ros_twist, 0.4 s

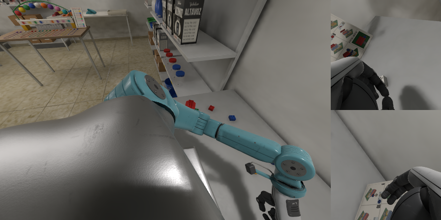R 469 -300 237, 0 0 -100, 96 29 0, 51, tips 15 14 124, 21 80 125, 4 79 125. L 405 -4 80, -1 1 -100, 14 99 1, 0, tips 18 -38 106, 19 -56 108, 7 -44 74. Base. Head 78 49. Camera 91 77 582, 14 65 -75, 98 -21 0

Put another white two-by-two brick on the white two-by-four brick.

right_twist: {linear: {x: 0.000, y: 0.000, z: 0.000}, angular: {x: 0.00, y: 0.00, z: 0.00}}
right_gripper: {position: 0.051}
right_thumb: {thumb_x: 0.000, thumb_y: 0.000, thumb_z: 0.000}
right_index: {index_x: 0.000, index_y: 0.000, index_z: 0.000}
right_middle: {middle_x: 0.000, middle_y: 0.000, middle_z: 0.000}
left_twist: {linear: {x: 0.023, y: -0.203, z: -0.016}, angular: {x: 0.00, y: 0.00, z: -0.47}}
left_gripper: {position: 0.000}
left_thumb: {thumb_x: 0.000, thumb_y: 0.000, thumb_z: 0.000}
left_index: {index_x: 0.000, index_y: 0.000, index_z: 0.000}
left_middle: {middle_x: 0.000, middle_y: 0.000, middle_z: 0.000}
cmd_vel: {linear: {x: 0.000, y: 0.000}, angular: {z: 0.000}}
head: {pan: 0.00, tilt: 0.00}
